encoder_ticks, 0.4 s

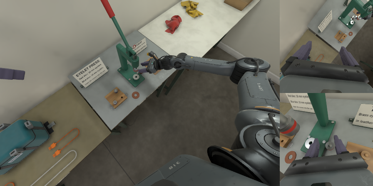R joints 56 60 -85 89 -15 5 -114, 606 -261 84, 59 55 -59, 69 -73 0, 50. L joints 136 45 -117 91 -70 33 -85, 571 249 470, 29 -31 -91, -72 -69 1, 94. Torso joints 463. Base. Camera 209 -27 750, 32 -17 -93, -48 -88 0
2686,2733,1086,3066,1879,2104,753,50,3597,2562,719,3080,1256,2418,1080,94,463,0,0,2048

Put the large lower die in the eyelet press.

2650,2732,1096,3091,1931,2008,798,47,3597,2562,719,3080,1255,2418,1080,94,463,0,0,2048
